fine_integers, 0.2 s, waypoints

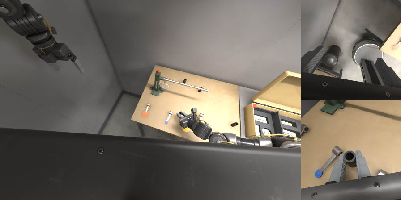R 406 -183 57, 67 38 -64, 48 -88 -2, 21. L 465 416 389, 0 0 -100, 0 -100 0, 110. Camera 115 5 777, 47 3 -88, 7 -100 0
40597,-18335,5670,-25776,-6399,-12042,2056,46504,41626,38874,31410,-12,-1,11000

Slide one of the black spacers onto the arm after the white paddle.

44810,-27031,11391,-23007,1538,-12335,0,46500,41580,38895,31410,-14,2,11000
